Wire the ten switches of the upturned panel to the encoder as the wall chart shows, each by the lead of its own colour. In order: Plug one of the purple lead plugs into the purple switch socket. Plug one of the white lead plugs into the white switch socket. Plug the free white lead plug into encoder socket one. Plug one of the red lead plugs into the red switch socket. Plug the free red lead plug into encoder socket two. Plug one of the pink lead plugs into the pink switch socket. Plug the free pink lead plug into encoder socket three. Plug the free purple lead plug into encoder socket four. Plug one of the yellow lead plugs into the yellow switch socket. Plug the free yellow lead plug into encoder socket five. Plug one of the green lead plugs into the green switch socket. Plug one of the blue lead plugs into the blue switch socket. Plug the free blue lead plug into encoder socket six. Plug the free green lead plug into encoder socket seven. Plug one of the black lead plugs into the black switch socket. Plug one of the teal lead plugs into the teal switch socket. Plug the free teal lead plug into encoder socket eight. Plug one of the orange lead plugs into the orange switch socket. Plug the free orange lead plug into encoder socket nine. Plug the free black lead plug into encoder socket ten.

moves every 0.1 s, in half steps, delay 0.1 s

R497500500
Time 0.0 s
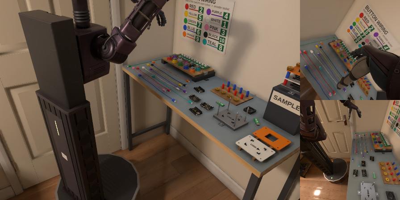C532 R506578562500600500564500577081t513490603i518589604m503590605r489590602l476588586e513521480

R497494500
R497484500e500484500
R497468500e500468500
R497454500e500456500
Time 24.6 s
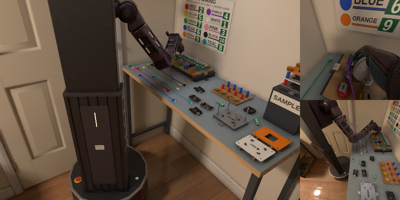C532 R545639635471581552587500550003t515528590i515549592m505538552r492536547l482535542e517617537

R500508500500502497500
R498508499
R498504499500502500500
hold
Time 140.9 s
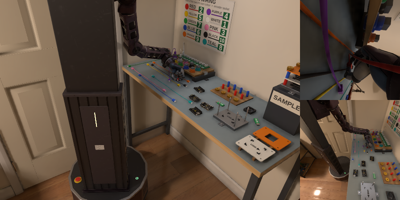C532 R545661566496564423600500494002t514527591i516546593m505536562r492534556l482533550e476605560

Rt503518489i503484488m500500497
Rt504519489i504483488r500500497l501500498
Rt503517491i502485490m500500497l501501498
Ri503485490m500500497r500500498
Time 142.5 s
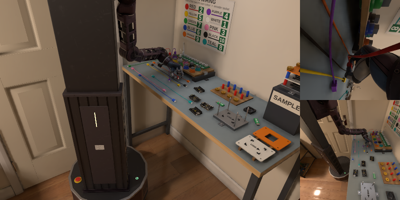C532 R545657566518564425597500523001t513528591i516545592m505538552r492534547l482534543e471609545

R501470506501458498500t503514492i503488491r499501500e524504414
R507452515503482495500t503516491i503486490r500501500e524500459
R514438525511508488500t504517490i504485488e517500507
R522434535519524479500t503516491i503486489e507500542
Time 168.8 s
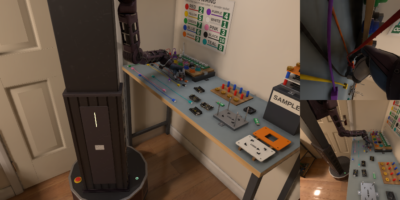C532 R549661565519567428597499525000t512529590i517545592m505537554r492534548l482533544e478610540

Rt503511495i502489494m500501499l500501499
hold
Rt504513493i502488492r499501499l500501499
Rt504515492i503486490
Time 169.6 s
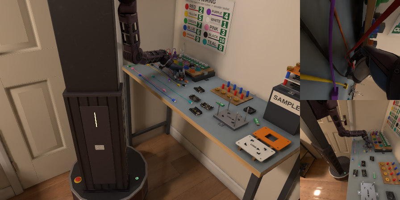C532 R549661565519567428597500525000t512529590i516544591m505538553r491536547l482535542e478610540

Rt504512495i502489494m500500499r500501499
R497492500t504510495i502490494e499494502
R497478500t504513494i502488493e499478502
R498460499t504510496i502491495e500462500
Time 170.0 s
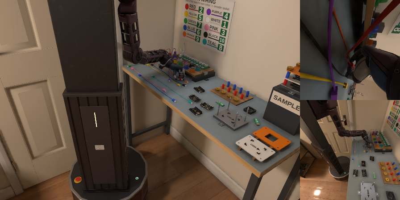C532 R549660565519567428597500525000t512529590i516544592m505538552r491537546l482535542e477610540

R498446499m500500501e501454498
R498444499e498454499
R497448500i502491494e500456500
R499454502e502456501
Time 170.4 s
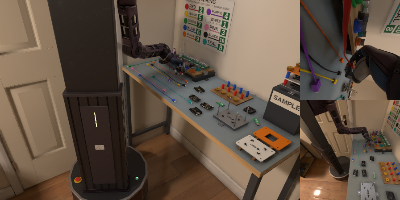C532 R549650565519567428597500525000t512529590i516544592m505538552r491537546l482535542e477601540

R500458500e502456501
R498464499e503456502
R497476500e505464503
hold
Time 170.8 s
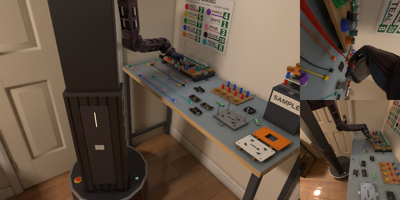C532 R549642565519567428597500525000t512529590i516544592m505538553r491537546l482535542e477592540

hold
hold
hold
R496500499
R483506500504498501500
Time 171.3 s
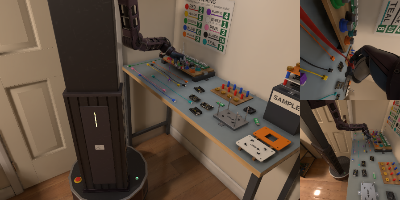C532 R549642565519567428597500525000t512529590i516544592m505538553r491537546l482535542e477590540

R466514500507494500500e484504474
R448526500507492500500e486504461
R434536500506492502500e493502461
R423546505e495500472
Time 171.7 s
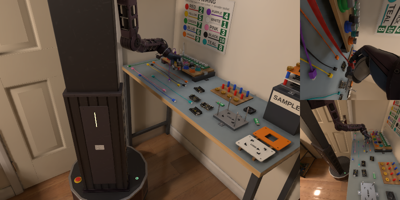C532 R543645565521569431596499528000t512529590i516544592m505538553r491537546l482535542e475591536

R417548510500496503500t504512494i502489493e494500488
R425548513t504513493i503488491e492500504
R439544513t504515492i503486490e492500514
R459540510t504517491i503485489e499500519
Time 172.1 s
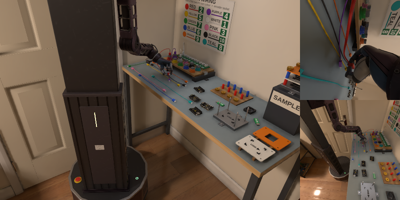C532 R528654567522570433595500531000t512529590i516544592m505538553r491537546l482535542e474591533

R475532507t504514493i503488492e502498518
R489520505t502505498i501496498
Rt501498500i500501500
Rt500496500i499503500
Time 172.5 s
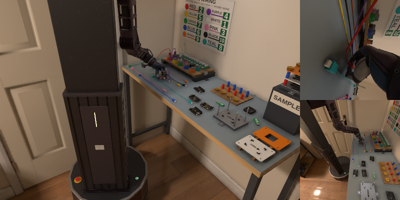C532 R522661568522570432595500531000t512529590i516544592m505538553r491537546l482535542e473591536

R498498499t500494501i499505500
Rt500491500i498512499m500499504r500498503l501498502
Rt502494500i499510499m500500505r500497504l500498505
Rt502499499i499506499m500500505r500499504l500499503
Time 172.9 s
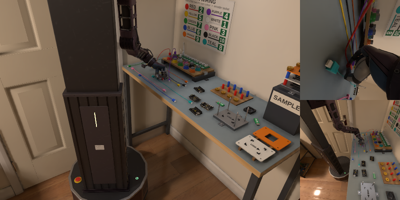C532 R522661568522571433595500531009t512523591i515550592m505538553r491536547l482535543e473591536

Rt502502500m500500505r500499503l500499505
R498494499m500499504r500501504
R497488500m500499504
R497482500t500501500
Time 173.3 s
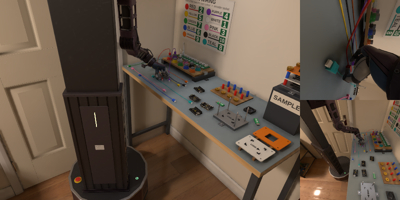C532 R522661568522571433595500531013t514522590i514557591m505537560r491534552l482533548e473591536

R499480502r500500501l501500501e484500491
R500478500e480500493
R498480499r500499501e482500495
R498486499
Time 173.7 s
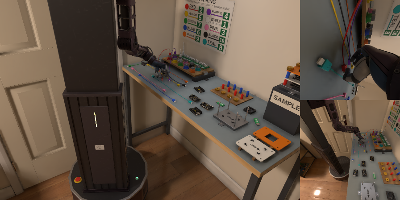C532 R522657568522571433595500531011t514522590i514557591m505536562r491535554l482532550e471591534

hold
hold
R499500502r500500501
hold
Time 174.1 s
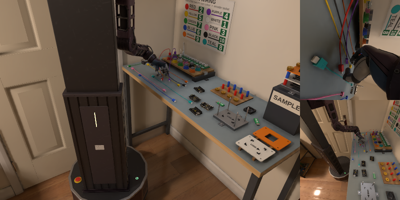C532 R522655568522571433595500531011t514523590i514557591m505536562r492534555l482532550e470591534

hold
hold
hold
hold
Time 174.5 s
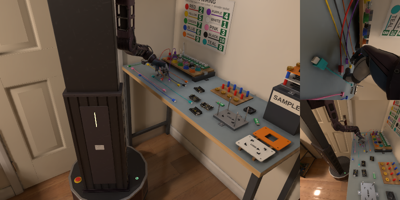C532 R522655568522571433595500531011t514523590i514557591m505536562r492534556l482532550e470591534

hold
hold
hold
hold
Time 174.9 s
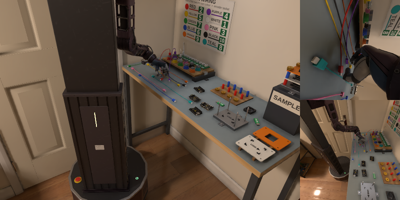C532 R522655568522571433595500531011t514523590i514557591m505536562r492534556l482532550e470591534

hold
hold
hold
hold
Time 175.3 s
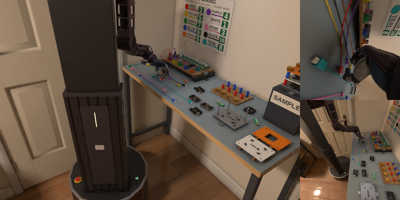C532 R522655568522571433595500531011t514523590i514557591m505536562r492534556l482532550e470591534

hold
hold
hold
hold
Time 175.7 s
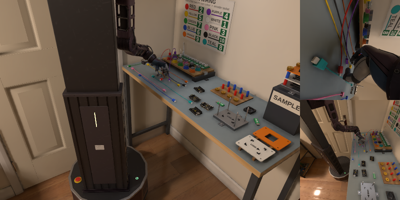C532 R522655568522571433595500531011t514523590i514557591m505536562r492534556l482532550e470591534

hold
hold
hold
hold
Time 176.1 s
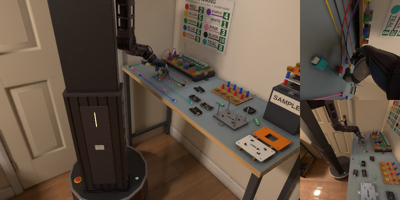C532 R522655568522571433595500531011t514523590i514557591m505536562r492534556l482532550e470591534

hold
hold
hold
hold
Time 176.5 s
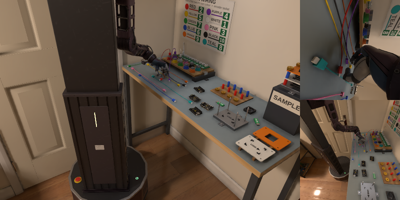C532 R522655568522571433595500531011t514523590i514557591m505536562r492534556l482532550e470591534

hold
hold
hold
hold
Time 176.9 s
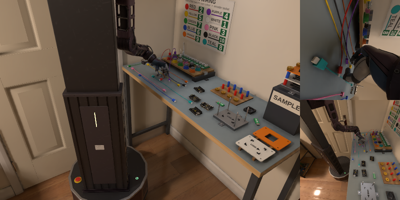C532 R522655568522571433595500531011t514523590i514557591m505536562r492534556l482532550e470591534

hold
hold
hold
hold
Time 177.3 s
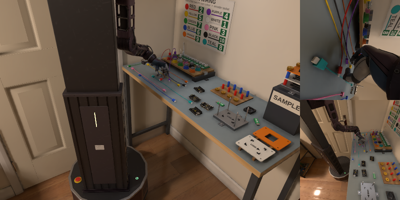C532 R522655568522571433595500531011t514523590i514557591m505536562r492534556l482532550e470591534

hold
hold
hold
hold
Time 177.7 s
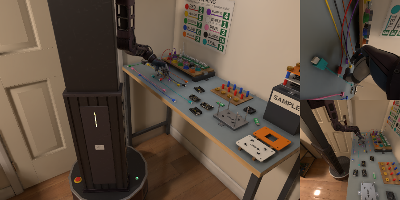C532 R522655568522571433595500531011t514523590i514557591m505536562r492534556l482532550e470591534

hold
hold
hold
hold
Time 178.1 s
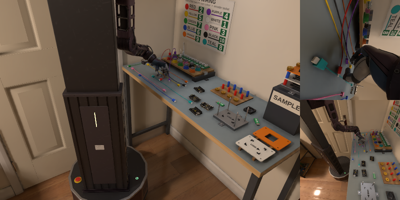C532 R522655568522571433595500531011t514523590i514557591m505536562r492534556l482532550e470591534

hold
hold
hold
hold
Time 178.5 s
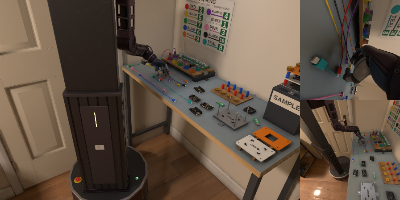C532 R522655568522571433595500531011t514523590i514557591m505536562r492534556l482532550e470591534

hold
hold
R498500499503500500500
R498500499507508500500
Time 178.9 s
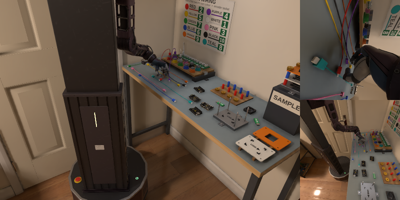C532 R522655568522571433595500531011t514523590i514557591m505536562r492534556l482532550e470591534

R497498498514516500500
R494498498520524502500
R493500495525528503500
R495500497528532502500
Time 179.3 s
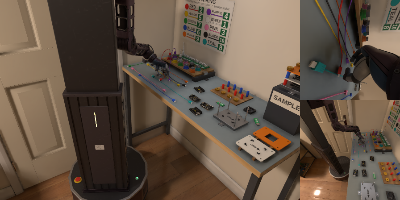C532 R522655568515577437598498522011t514523590i514557591m505536562r492534556l482532550e469591533

R496500495530534502500
R493500495532536503500
R492498494534538504500e491498489
R495498494534540504500e495500487
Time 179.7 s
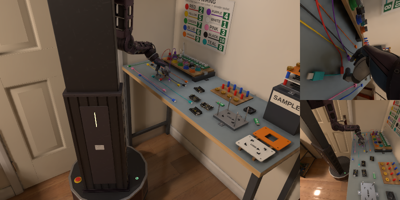C532 R520656567500588453600499498011t514523590i514557591m505536562r492534556l482532550e466591533

R495500494535540505500e497500483
R495500494537540504500e497500480
R493498495535538503500e499498477
R493500495532538503500e504500473
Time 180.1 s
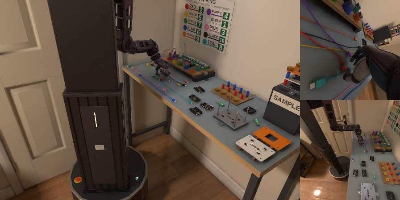C532 R519656567488597478596506471011t514523590i514557591m505536562r492534556l482532550e465590529

R493500495531536505500e508500471
R495500497529534504500e508498469
R495500497528530502500e506496470
R495500497523526502500e508498471
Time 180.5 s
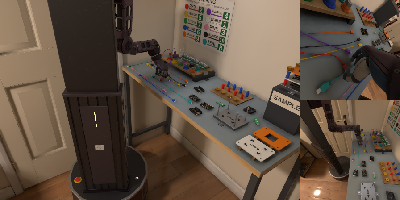C532 R518656567483598504585517450011t514523590i514557591m505536562r492534556l482532550e466590524

R495500497518522503500e508498474
R496498499512512501500
R497500500504504501500
R499500502
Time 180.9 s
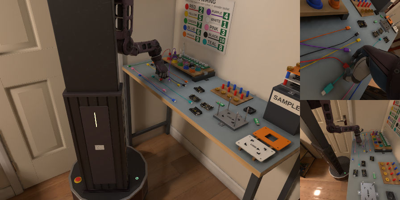C532 R517656567483597519577525441011t514523590i514557591m505536562r492534556l482532550e467590519

hold
hold
R498508503500502500500e508500499
R495518504e514500500
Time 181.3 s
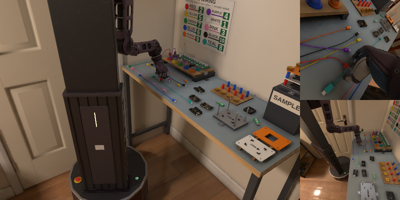C532 R517656567483597520576526441011t514523590i514557591m505536562r492534556l482532550e467590519

R496524502500502500500e517500500
R497522500e517500500
R499516502e517502497
R499510502e515500496
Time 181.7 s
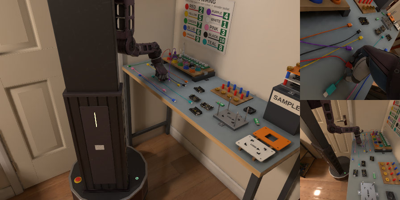C532 R517661567483597520576526440011t514523590i514557591m505536562r492534556l482532550e470590519

Re511500495
hold
R497502500
Rt500505500i500496501
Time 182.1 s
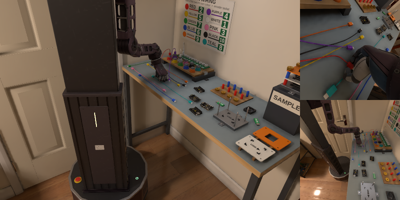C532 R517662567483597520576526440011t514523590i514556591m505536562r492534556l482532550e472590518

hold
hold
Ri500495500
hold
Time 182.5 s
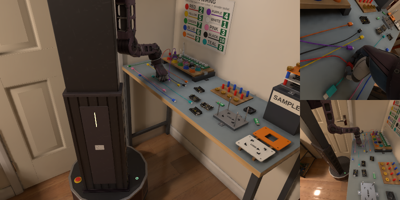C532 R517662567483597520576526440005t514527591i515552592m505536562r492534556l482532550e472590518

Rt500497500i500499500
Rt500500499i500499499m500500499r500500499
Rt501503498i501498498m500500497r500500497l500500498
Ri501496498
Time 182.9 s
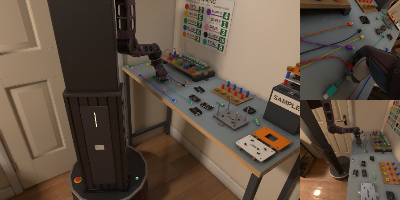C532 R517662567483597520576526440005t514526590i515550591m505536562r492534555l482532550e472590518

Rm500500497
Rm500500497r500500498l501500498
Rt500503499r500500498
Rt500504499m500500497r500500498l501500498
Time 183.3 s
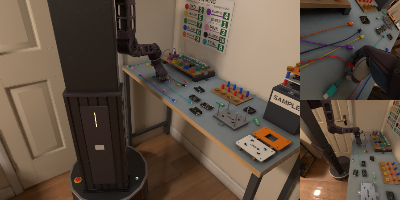C532 R517662567483597520576526440003t515527590i516549590m506536558r492534552l483532547e472590518

Rr500500498l500500498
R499502502495500494500
R497502500487500484500i500497499m500501498r500501498l500501499e510502510
R496504502480500476500
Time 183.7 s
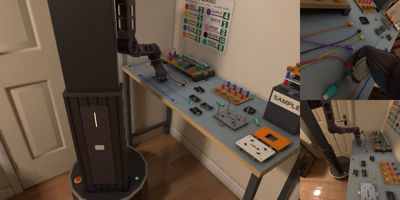C532 R517662567486597518576522439003t514527590i516549590m506537556r492534550l482533545e472590519

R499504502476500471500
R498502503480500476500
Rr500501499l500501499e487502518
R497502500498500496500
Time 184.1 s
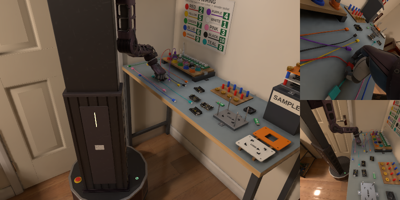C532 R517663567503600504578501438003t514527590i515549590m506537554r492535549l482533545e472590523

hold
R500500500
Rt501506497i501495499
Rt502512494i502490496m500500501
